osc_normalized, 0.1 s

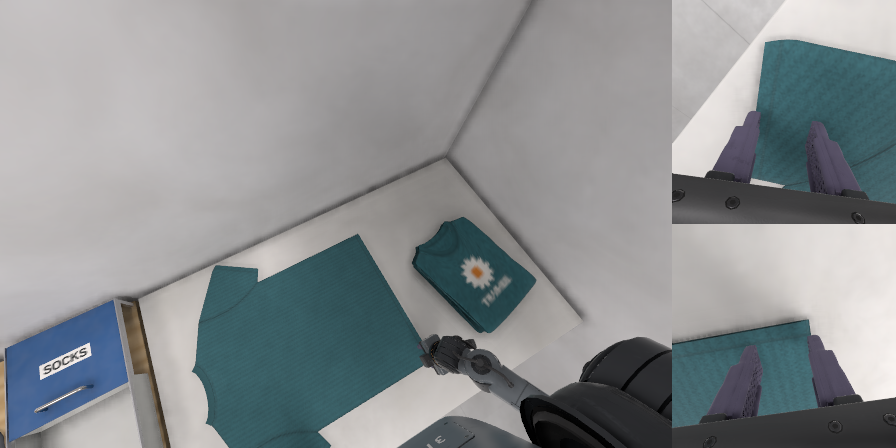R 77 -278 42, 0 0 -100, -100 0 0, 44. L -22 191 43, 0 0 -100, 85 53 0, 44. Base. Head -27 65. Camera 213 -28 1008, 37 -19 -91, -46 -89 0

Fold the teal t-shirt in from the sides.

[0.003, -0.002, -0.035, 0.000, 0.000, 0.000, 0.06, 0.000, 0.000, -0.037, 0.000, 0.000, 0.000, 0.07, 0.000, 0.000, 0.000, 0.000, 0.000]
